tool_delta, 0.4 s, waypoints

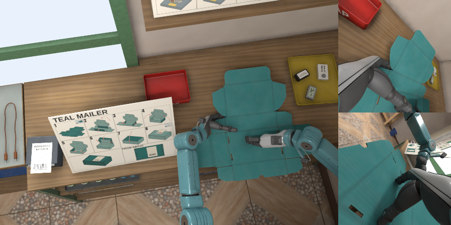R 366 1383 333, -7 94 34, -100 -4 -9, 96, tips 14 -15 122, 20 105 124, 4 107 126. L 230 1336 389, 99 16 7, 16 -70 -69, 96, tips 15 12 123, 20 -106 124, 4 -106 125. Base. Camera 2196, 0 95 31, 100 0 0

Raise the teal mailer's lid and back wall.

R504498510500501499495t502507503i504501500m500500500 L503504501501499508500t500500500i503503502m500500501 B500500500
